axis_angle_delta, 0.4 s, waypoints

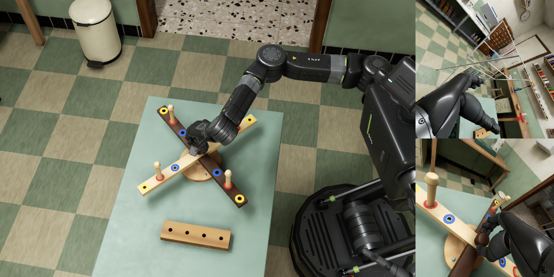R 631 -159 111, 1 0 -100, 55 -83 0, 27, tips 15 24 124, 24 66 125, 6 67 125, -10 41 57, -22 41 51. L 330 421 377, 88 -46 -6, -42 -84 34, 96, tips 15 12 123, 21 -106 124, 4 -106 125, -13 -107 122, -28 -104 102. Base. Camera 686 693 1464, -6 -54 -84, -99 16 -4

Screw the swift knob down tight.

right position: -0.1 0.0 0.1; rotation: -0.01 0.00 1.00 8.7; gripper: 3.1; thumb: 0.0 -0.3 0.0; index: 0.0 0.2 0.0; middle: 0.0 0.2 0.0; ring: 0.1 0.0 0.0; little: 0.1 -0.1 0.1
left position: -0.1 -0.1 0.0; rotation: 0.59 -0.77 -0.25 0.1
base: 0.0 0.0 0.0
